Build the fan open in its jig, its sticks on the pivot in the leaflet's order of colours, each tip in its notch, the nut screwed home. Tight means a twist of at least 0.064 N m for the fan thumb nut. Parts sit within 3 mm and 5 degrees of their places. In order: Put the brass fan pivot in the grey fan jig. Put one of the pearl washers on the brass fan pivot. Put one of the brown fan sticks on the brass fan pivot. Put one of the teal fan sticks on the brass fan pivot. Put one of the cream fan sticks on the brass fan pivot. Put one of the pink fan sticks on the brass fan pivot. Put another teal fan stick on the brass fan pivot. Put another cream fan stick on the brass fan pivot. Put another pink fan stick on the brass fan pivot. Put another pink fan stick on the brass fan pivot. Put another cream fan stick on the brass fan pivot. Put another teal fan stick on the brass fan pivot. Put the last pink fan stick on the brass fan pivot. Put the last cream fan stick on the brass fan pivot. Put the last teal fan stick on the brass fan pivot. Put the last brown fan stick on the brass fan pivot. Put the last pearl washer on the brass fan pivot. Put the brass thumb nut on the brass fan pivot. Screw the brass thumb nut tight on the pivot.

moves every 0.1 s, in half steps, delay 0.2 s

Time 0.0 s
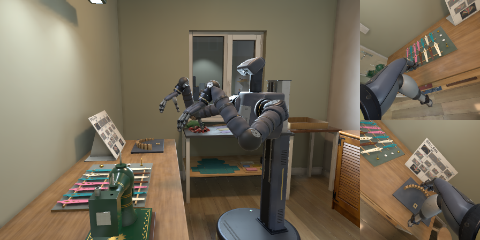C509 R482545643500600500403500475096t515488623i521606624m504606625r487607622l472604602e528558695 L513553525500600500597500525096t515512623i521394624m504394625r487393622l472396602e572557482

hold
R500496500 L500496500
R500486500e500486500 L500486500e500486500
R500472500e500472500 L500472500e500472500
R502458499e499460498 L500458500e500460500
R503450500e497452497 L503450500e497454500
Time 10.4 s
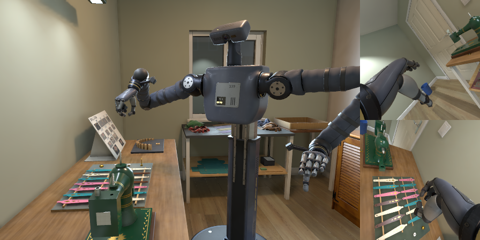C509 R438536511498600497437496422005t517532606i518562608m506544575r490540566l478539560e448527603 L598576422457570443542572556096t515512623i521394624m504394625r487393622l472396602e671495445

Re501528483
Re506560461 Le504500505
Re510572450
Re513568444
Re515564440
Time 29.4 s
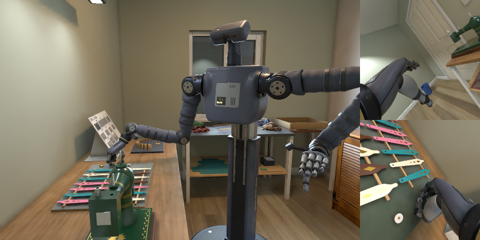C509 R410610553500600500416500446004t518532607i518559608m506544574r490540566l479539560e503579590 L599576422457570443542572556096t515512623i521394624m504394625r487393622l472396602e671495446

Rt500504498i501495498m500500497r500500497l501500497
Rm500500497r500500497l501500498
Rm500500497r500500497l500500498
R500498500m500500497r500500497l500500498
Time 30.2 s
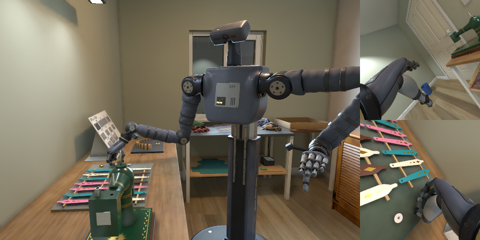C509 R410609553500600500416500446004t518533606i518559608m506544567r491540559l479540554e503579590 L598576422457570443542572556096t515512623i521394624m504394625r487393622l472396602e671495446

R507440520m500500502l500500501
R518442543i501496498r500500501
R531464574r500500501l500500501
R537482594e544490544
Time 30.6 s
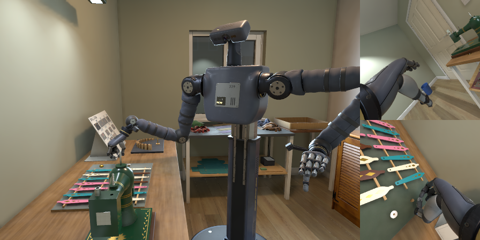C509 R411598556500600500416500446004t517533606i518559608m506544567r490542559l478541554e501578593 L598576422457570443542572556096t515512623i521394624m504394625r487393622l472396602e671495446

R540494600
R540500600i501495497
R541502602t500502499m500500499r500500499l501500499
R541502602t500501500i501496498
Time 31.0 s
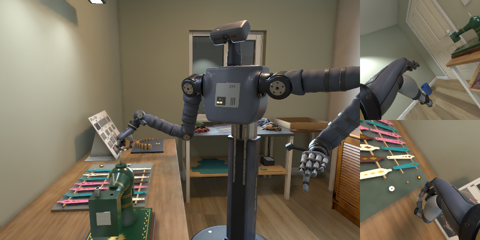C509 R418595574500600500416499446004t517533606i518559608m506544567r490542560l478541554e510575602 L598576422457570443542572556096t515512623i521394624m504394625r487393622l472396602e671495446

R541502602m499500500l501500500
R540500600t500501499m500500501r500500501e542480528
R540500600i500496498e538482523
R540500600
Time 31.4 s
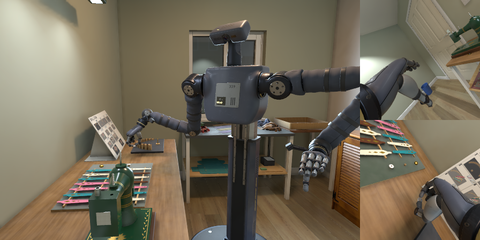C509 R428595599500600500416500445004t518532607i519559608m506544567r490541559l479541554e521571611 L598576422457570443542572556096t515512623i521394624m504394625r487393622l472396602e671495446

R541502602
R541502602
R541500602
R541500602
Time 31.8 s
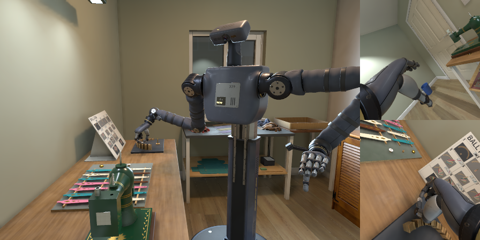C509 R437595621500600500416500445004t518532607i518559608m507544567r490541560l479541554e529566616 L598576422457570443542572556096t515512623i521394624m504394625r487393622l472396602e671495446

R540500600
R540500600e505476525
R540500600e499476524
R537500594
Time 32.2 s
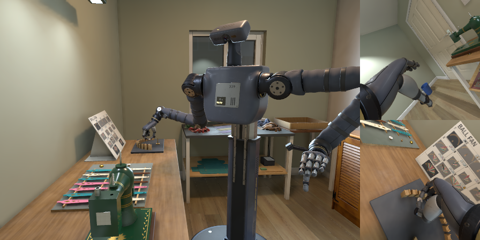C509 R446595643500600500416500445004t518532607i518559608m507544567r490541560l479541554e533560622 L598576422457570443542572556096t515512623i521394624m504394625r487393622l472396602e671495446

R534500584
R526500565
R516500541
R510500521
